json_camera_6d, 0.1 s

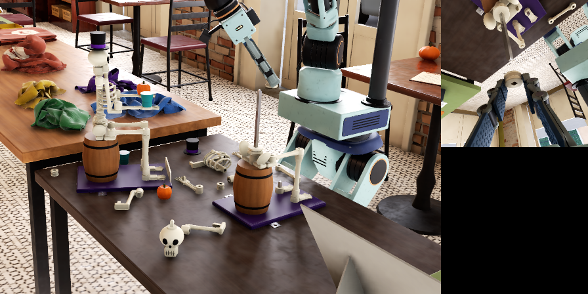R 121 -174 1506, 55 76 36, -11 -36 93, 29. Base. Camera 741, 4 -93 -36
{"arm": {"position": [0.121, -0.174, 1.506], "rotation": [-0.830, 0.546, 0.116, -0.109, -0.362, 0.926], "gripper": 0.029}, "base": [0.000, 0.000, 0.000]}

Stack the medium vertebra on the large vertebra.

{"arm": {"position": [0.101, -0.172, 1.508], "rotation": [-0.831, 0.544, 0.120, -0.104, -0.363, 0.926], "gripper": 0.000}, "base": [0.000, 0.000, 0.000]}
